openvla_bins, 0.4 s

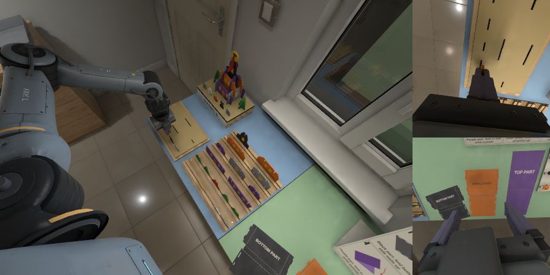R 415 448 427, 0 45 89, 68 66 -33, 94. L -187 -34 841, -1 46 89, 83 -50 26, 3. Base. Head 47 63. Camera 839, 0 -46 -89

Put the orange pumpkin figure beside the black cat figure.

128 128 128 128 128 128 255 112 117 161 128 128 128 1 128 128 128 128 128
